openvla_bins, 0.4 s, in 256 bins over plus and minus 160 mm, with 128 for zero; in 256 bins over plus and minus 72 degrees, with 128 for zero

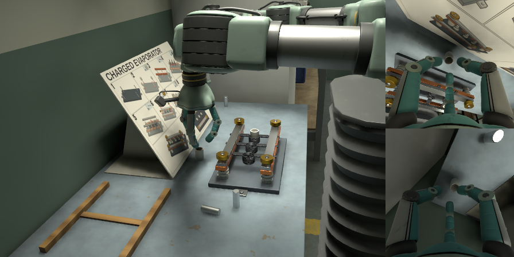R 18 -153 1303, -4 89 46, -32 42 -85, 34, tips 0 -25 146, 22 12 146, -22 12 146. L 16 26 896, 7 92 39, -65 -26 72, 34, tips 0 25 146, 22 -13 147, -22 -13 147. Base. Camera 1289, -8 -92 -39

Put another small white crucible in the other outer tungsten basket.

129 131 129 128 128 128 61 128 128 128 128 128 128 128 128 128 128 128 128 128 128 128 63 128 128 128 128 128 128 128 128 128 128 128 128
